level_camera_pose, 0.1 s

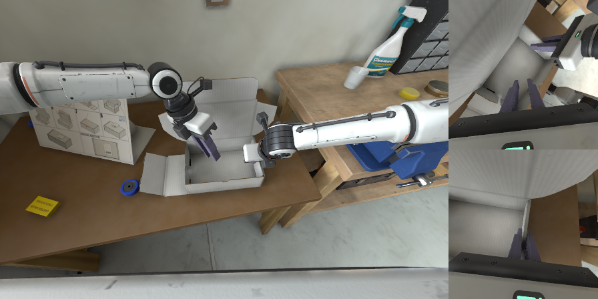R 115 533 356, -4 91 41, 99 -1 12, 8. L -37 446 319, 33 94 -4, 73 -29 -62, 24. Base. Head -1 53. Camera 571, 0 80 60, 100 0 0
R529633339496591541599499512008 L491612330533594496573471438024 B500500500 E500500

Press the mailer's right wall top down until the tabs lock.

R529634339498591542599496511000 L497611331540592497583463458000
